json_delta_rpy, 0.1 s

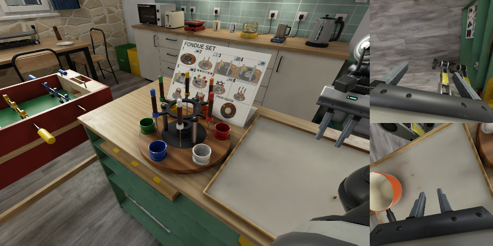R 173 -528 163, -10 28 -95, 99 15 -6, 30. L 331 328 231, 0 0 -100, 0 -100 0, 110. Base. Head -34 37. Camera 112 -49 456, 66 -45 -61, -56 -83 0

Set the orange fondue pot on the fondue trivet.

{"base": {"forward": 0.0, "left": 0.0, "turn_left": -3.1}}
